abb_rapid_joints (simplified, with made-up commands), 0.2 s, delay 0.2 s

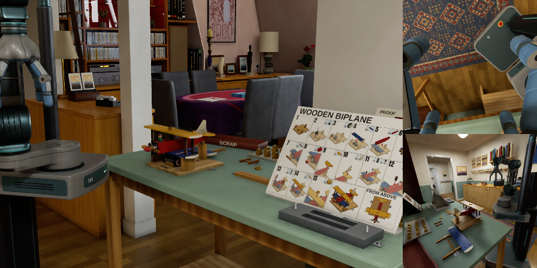R joints 117 -69 -13 90 -1 103 -133, 150 -332 326, 0 0 -100, 7 100 0, 146, tips 0 -82 158, 83 0 158, 0 83 158, -83 0 158. Torso joints 553. Base. Camera 850 -1363 470, -21 96 -20, 98 22 0
MoveAbsJ [116.8,-68.7,-13.2,90.1,-0.6,103.0,-133.4], v10, fine, tool0;
g_MoveTo 146.0;
Set_thumb [0.0,-82.2,157.8];
Set_index [82.8,0.0,158.0];
Set_middle [0.0,82.8,158.0];
Set_ring [-82.8,0.0,158.0];
Set_torso [552.8];
Set_base [0.0,0.0,0.0];

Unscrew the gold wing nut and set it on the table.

MoveAbsJ [105.3,-81.0,-27.5,104.3,0.0,102.9,-97.5], v300, fine, tool0;
g_MoveTo 114.7;
Set_thumb [0.0,-64.5,157.5];
Set_index [66.3,0.0,157.6];
Set_middle [0.0,66.2,157.7];
Set_ring [-66.2,0.0,157.6];
Set_base [-0.1,0.0,0.0];
